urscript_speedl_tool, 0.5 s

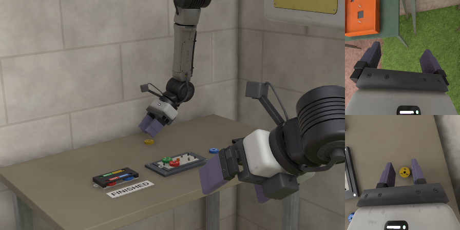R -95 517 1592, -63 68 -37, -51 0 86, 40. L 84 302 670, -58 65 49, 81 37 46, 94. Base. Camera 566, -1 28 96, 100 3 0

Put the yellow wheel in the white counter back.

speedl(in_tool([-0.029, 0.001, 0.026, 0.00, 0.00, 0.00]), a=5) # right
rq_move(147) # right
speedl(in_tool([0.000, 0.000, 0.000, 0.00, 0.00, 0.00]), a=5) # left
rq_move(0) # left
set_base([0.000, 0.000, 0.000])
